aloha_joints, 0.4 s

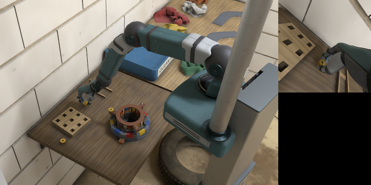R joints -10 88 70 -15 0, 670 127 34, 0 0 -100, 98 18 0, 17, tips 15 30 124, 24 64 125, 6 60 125. Torso joints 920. Base. Camera -300 812 1214, 48 -55 -68, -72 -70 5
[-0.182, 1.541, 1.214, -0.262, 0.001, 0.18, 0.015, 0.030, 0.124, 0.024, 0.064, 0.125, 0.006, 0.060, 0.125, 0.920, 0.000, 0.000, 0.000]

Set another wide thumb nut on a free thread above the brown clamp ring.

[-0.157, 1.303, 1.538, -0.342, 0.005, 0.02, 0.017, 0.050, 0.118, 0.022, 0.053, 0.122, 0.006, 0.052, 0.121, 0.921, 0.000, 0.000, 0.000]
